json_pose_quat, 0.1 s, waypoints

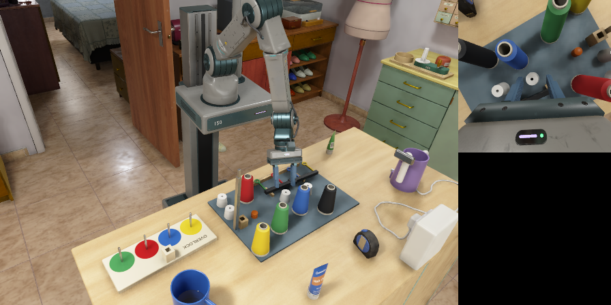R 514 18 83, 40 -13 -91, -31 -95 0, 48. Base. Camera 1194 -601 839, -71 41 -58, 48 88 3
{"arm": {"position": [0.514, 0.018, 0.083], "rotation": [0.034, 0.964, -0.156, 0.211], "gripper": 0.048}, "base": [0.000, 0.000, 0.000]}

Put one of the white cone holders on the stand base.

{"arm": {"position": [0.516, 0.024, 0.062]}, "base": [0.000, 0.000, 0.001]}
